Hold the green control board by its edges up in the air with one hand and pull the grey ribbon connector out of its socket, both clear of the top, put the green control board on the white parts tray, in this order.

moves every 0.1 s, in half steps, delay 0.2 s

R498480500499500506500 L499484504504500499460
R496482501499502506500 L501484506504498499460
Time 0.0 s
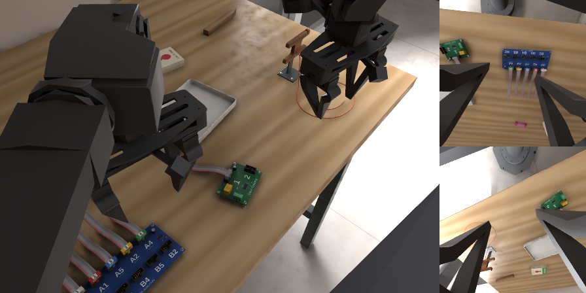C549 R545594354502600500424502436066 L483593311500600498423499436066

R491488502497506504500 L500486510503494496468
R487492504493514503500 L503486515500490492500
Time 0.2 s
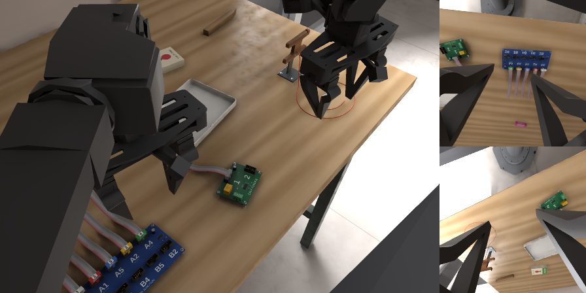C549 R545594354502600500424502436066 L483593311500600498423499436027

R483496505491520504500 L506482520498484487500
R476496506487526504500 L508478522498480481500
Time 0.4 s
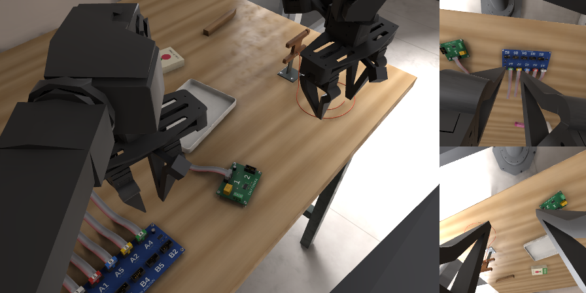C549 R544594354503600499422502437066 L484593311501600497424499435022

R470496506485532505500 L511474525496474477500
R467498504481536504500 L515472529493472472500
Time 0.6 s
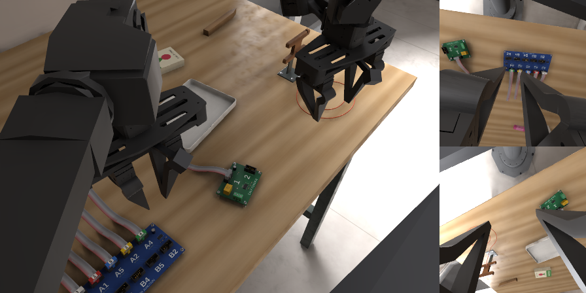C549 R543596354503600496419500442066 L485593312505600495427501431022

R465500503479540504500 L518470532492468470500
R463500503478542506500 L520468532490466467500
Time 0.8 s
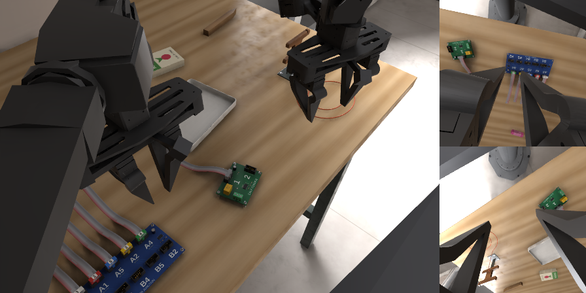C549 R542597354503600491414498450066 L486592314513599493433504426022

R461502502478544506500 L522468533490466467500
R461502502476544506500 L522466533490466467500
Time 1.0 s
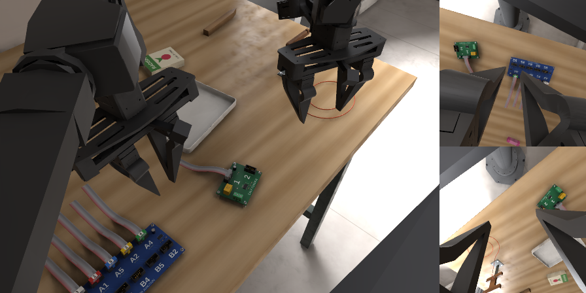C549 R539598354503599485408497460066 L488591316521597491440506420022

R459500502477544504500 L524466535490466467500
R460502504477544504500 L524464535492466468500
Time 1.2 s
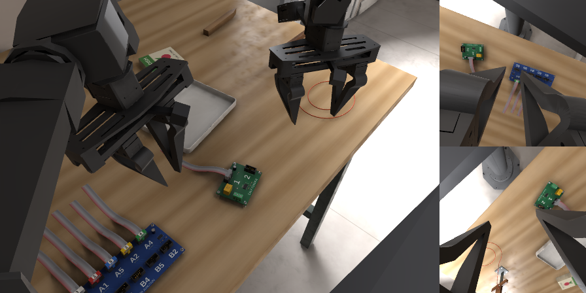C549 R537600354501598480404495472066 L490590318531595490448507415022

R462504505477544504500 L524464535492466466500
R463506503477544504500 L522464535492466466500
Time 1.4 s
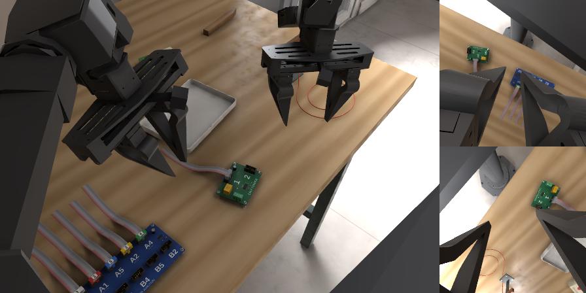C549 R535602354499597474402494484066 L492589321539591489457508410022

R465508503477544502500 L522464535492466466500
R467512502478544500500 L521464537492466466500
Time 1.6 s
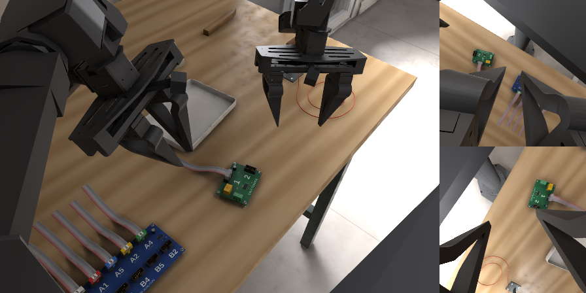C549 R532603354495595468400494496066 L494587323548587490467508406022

R467516502478542500500 L521464537492466466500
R465520503478540500500 L522464535492468468500
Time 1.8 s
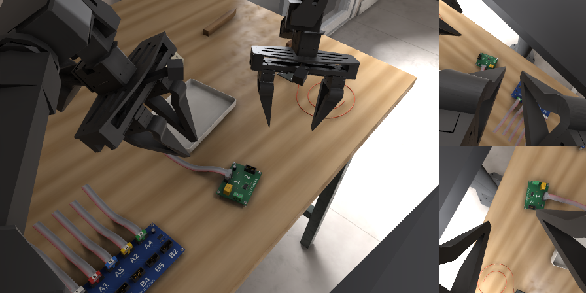C549 R529605354492593464400495508066 L495586325556582492476507403022

R463528503479538502500 L520466532492468470500
R458534504481536502500 L519468528491472472500
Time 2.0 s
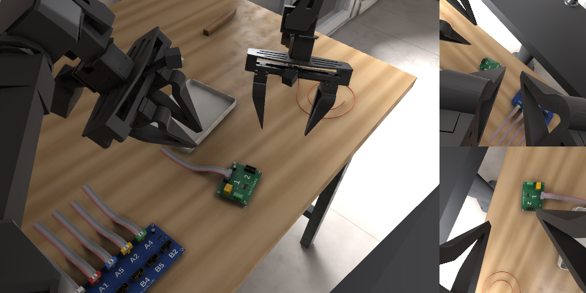C549 R527607353489591459402496519066 L497585328564577495486505401022

R456538506483532503500 L515472525493474474500
R456538506487526504500 L510476520496480479500
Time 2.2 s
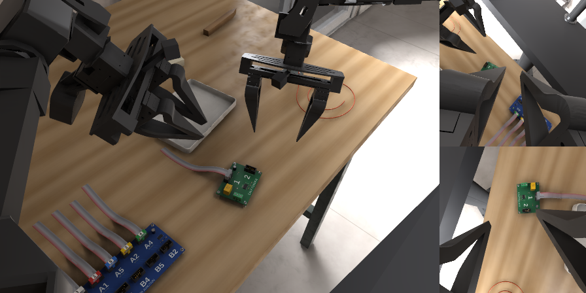C549 R524611353485589456404498528066 L499583330570572497494502400022

R458534506489522504500 L505480515497484485500
R460524506493516507500 L502484509498490489500
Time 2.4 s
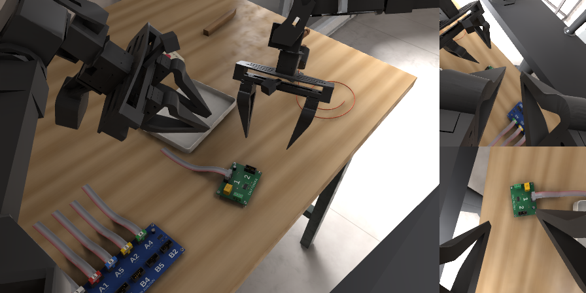C549 R521615353482587454406500535066 L500582332574567500500500400022

R464512507495512507500 L501486506
R472498507496508507500
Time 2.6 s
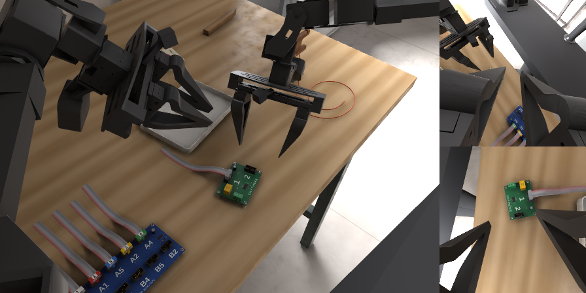C549 R519620353481586453408501540066 L501582332576565501503499400022

hold
R484480507
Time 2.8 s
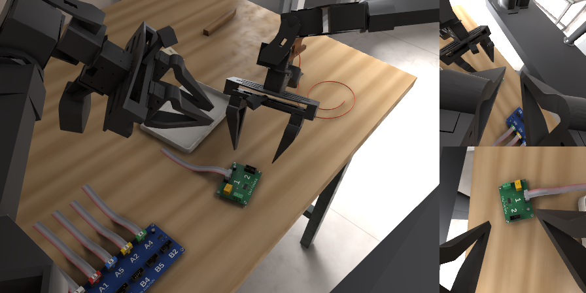C549 R518622353480586452409501541066 L501582333576564501503498400022

hold
hold
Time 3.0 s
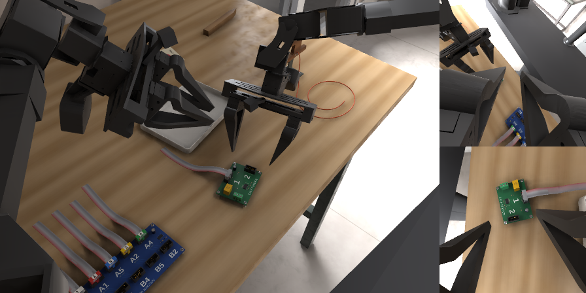C549 R517622353479585452409501542066 L501582333577564501503498400022

R487482506498504508500
R487490506496504507500
R485504501494502509500
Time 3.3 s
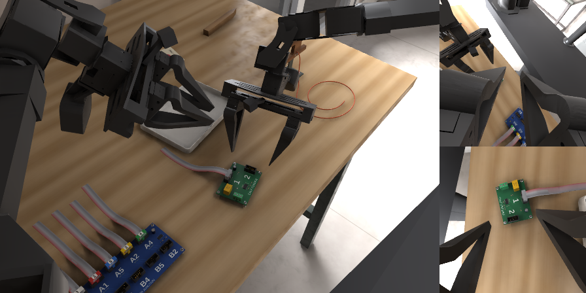C549 R517622353479585452409501542066 L501582333577564501503498400022

R490520500492500509500
R491528494492500509500
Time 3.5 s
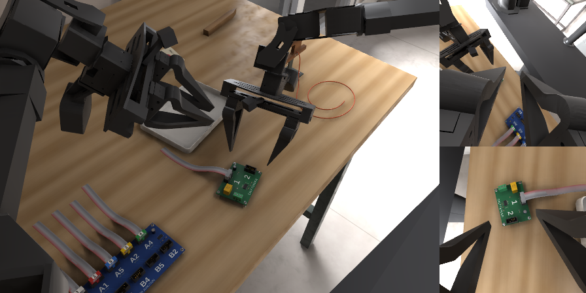C549 R516623353477584451409500542066 L501582333577564501503498400022

R490528490
R486522487495500507500
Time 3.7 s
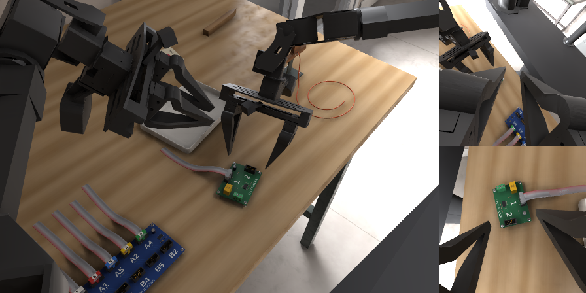C549 R516626352476583450409500542066 L501582333577564501503498400022

R487512483
R485502481499498506500
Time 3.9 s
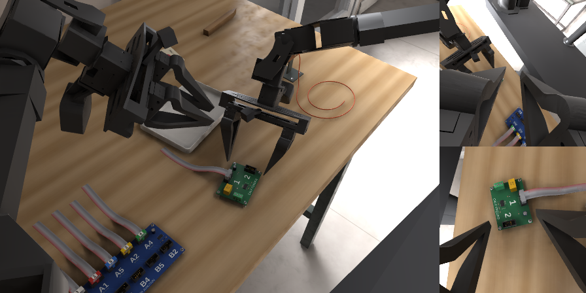C549 R515629352475582449409499542066 L501582333577564501503498400022

R485492483
R487486485500498508500
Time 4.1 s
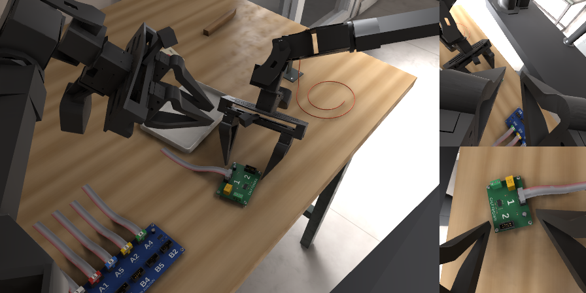C549 R515631351475582448409499542066 L501582333577564501503498400022

L498484502
hold
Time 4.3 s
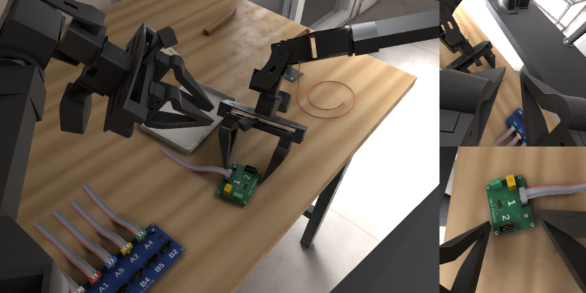C549 R515632350476582448409500542066 L501582333577564501503498400022

hold
R491478494499500506460
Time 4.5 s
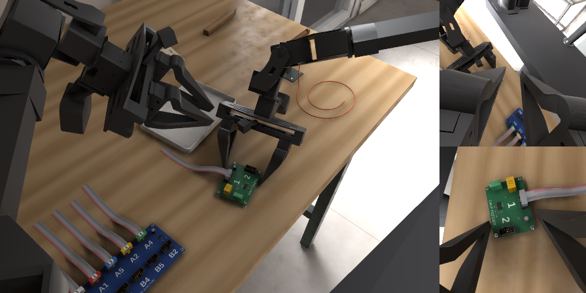C549 R514632350475582448409498542066 L501582333577564501504498400022

R491478494499500504460
R493478495499500504460
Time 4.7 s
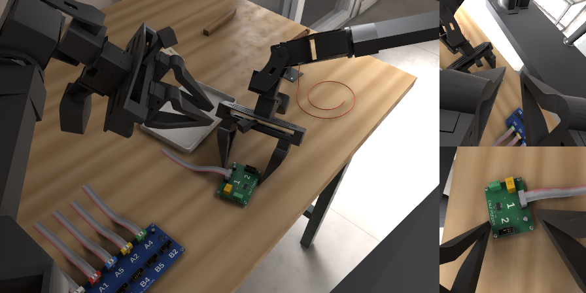C549 R514632350474582448409498542054 L501582333577564501504498400022

R493478495499500504490
R491478496501498506490
R491478496501498506490
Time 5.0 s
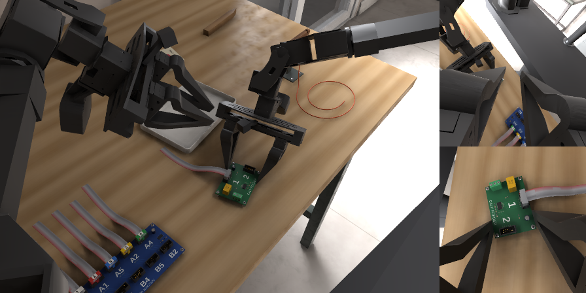C549 R514632350475582448409499542054 L501582333577564501504498400022

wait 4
R490462500
R489444502500498508500 L498484502504498499500
R493420496502494513500 L500484502
R494398491502492519500 L502482500
R497376485505486525500 L509478498506500499500
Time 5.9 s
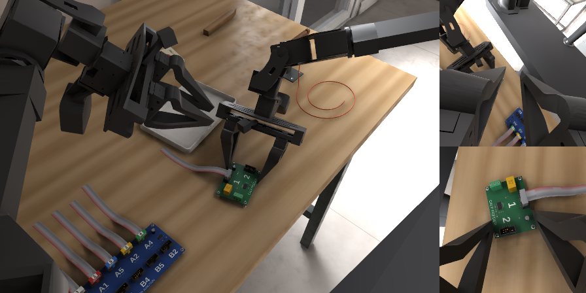C549 R514632350476582448409499541054 L501582333577564501504498400022

R503368474504478529500 L515476495509502498500
R511374463506472532500 L524474494511502498500
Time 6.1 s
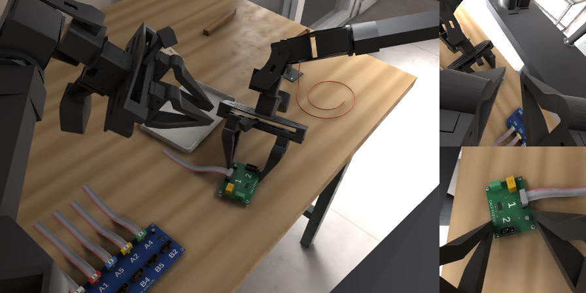C549 R514628350475581448408497539054 L501582333577564502504498400022

R515378454506468534500 L532470492515504499500
R518378451505466538500 L540470492515504499500
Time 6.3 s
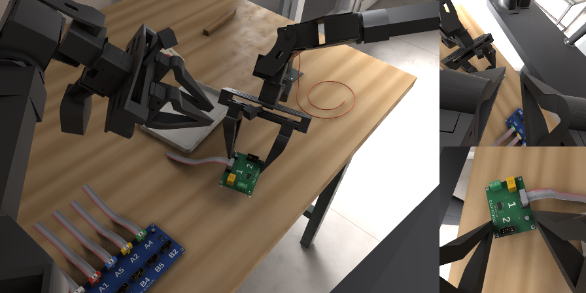C549 R515621349473581447406491534054 L501583333577564502504498400022

R520380451505466538500 L543472490515504497500
R519386453505468538500 L543478490
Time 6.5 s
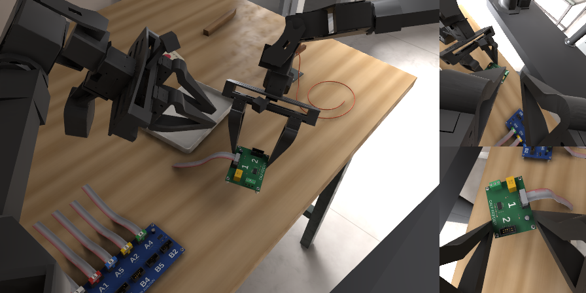C549 R516615346472580446405484526054 L503584333577564502504499400022

R518394459504472533500 L538480491
R515408466502478529500 L532478492511502498500
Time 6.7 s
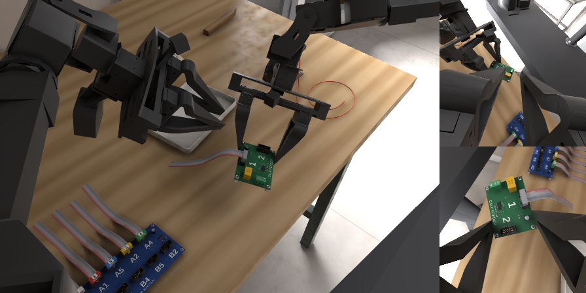C549 R518609343471578445404476516054 L506584333577564503503501400022

R509420473502484523500 L526474493
R506436481500490518500
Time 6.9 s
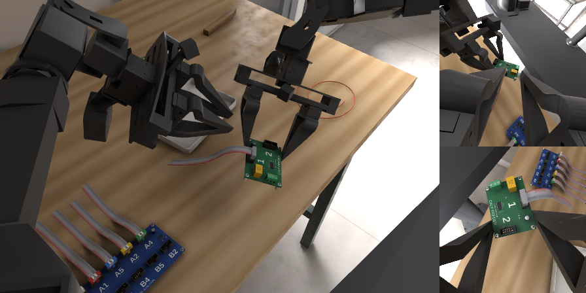C549 R520604340470577443405469509054 L508585332577563503503501400022

L513468494
R502452488500496510500
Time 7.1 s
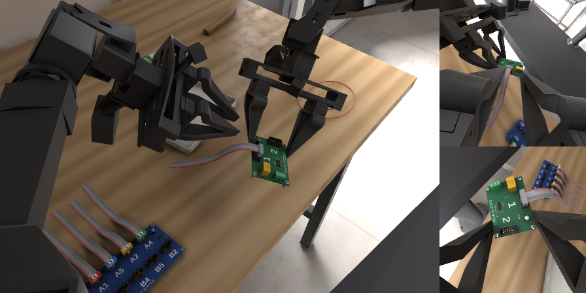C549 R520601339469576442406465505054 L509586332577563503503501400022

hold
hold
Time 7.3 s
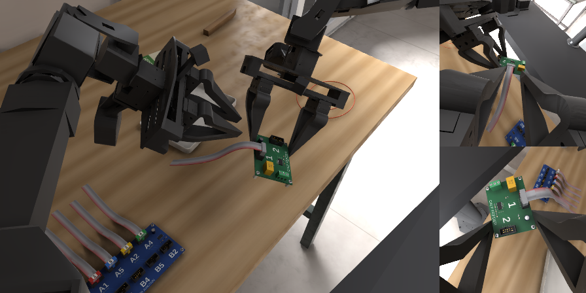C549 R521600338469575442407464504054 L510586332577563503503502400022

L509464496
hold
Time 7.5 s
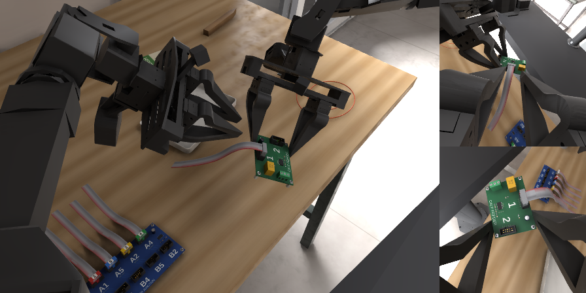C549 R521601338469576442407465503054 L510586332577563503503502400022

L509466496
L513474496
L519486498504500499500
L527498497502500500500
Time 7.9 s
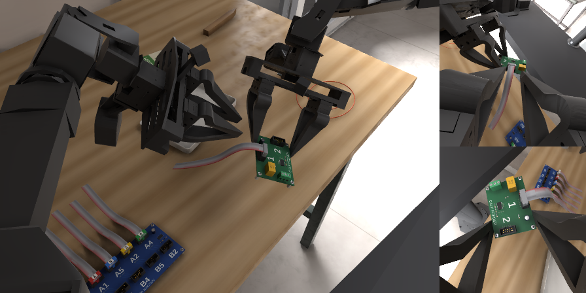C549 R521601338470576442406465503054 L510586332577563503503502400022

L535508499498500502500
L543516498498500502500
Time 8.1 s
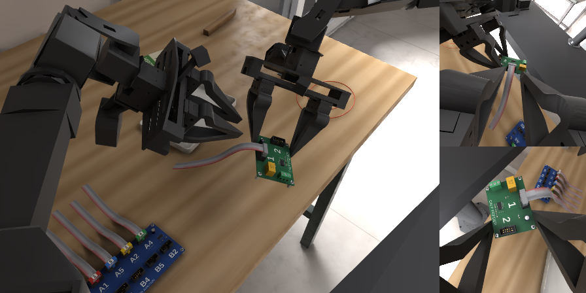C549 R521601338470576442406465503054 L510587332577563503503502400022

L545522499496498501500
L543524498
